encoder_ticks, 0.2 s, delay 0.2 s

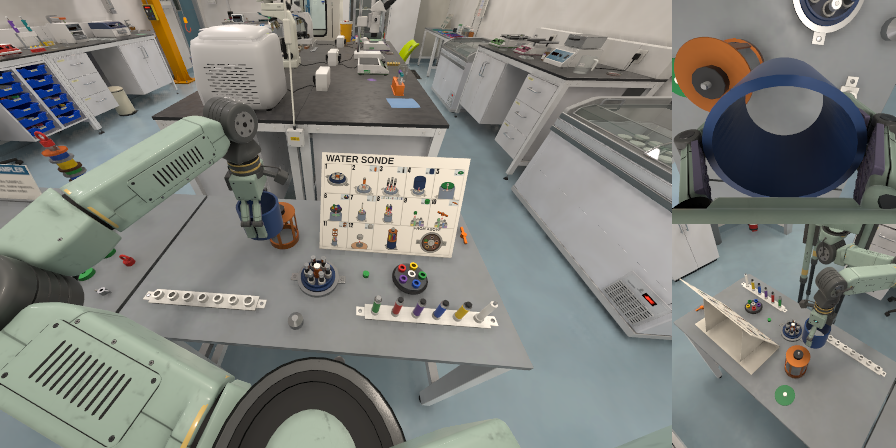R joints -63 103 76 106 74 99 56, 688 65 181, 1 1 -100, -98 21 0, 99. Torso joints 609. Base. Camera 235 -20 581, 68 -17 -71, -24 -97 0
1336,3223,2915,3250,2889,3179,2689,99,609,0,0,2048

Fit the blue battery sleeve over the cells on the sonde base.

1357,3225,2916,3422,2863,3123,2474,89,609,0,0,2048
